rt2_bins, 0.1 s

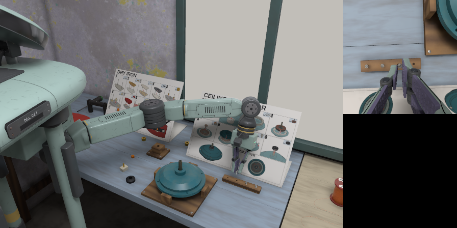R 515 -581 852, -25 7 -97, 27 96 0, 8. Base. Camera -411 -629 1569, 84 28 -47, 31 -95 -2

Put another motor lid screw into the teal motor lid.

0 124 139 132 128 128 99 255 128 128 128
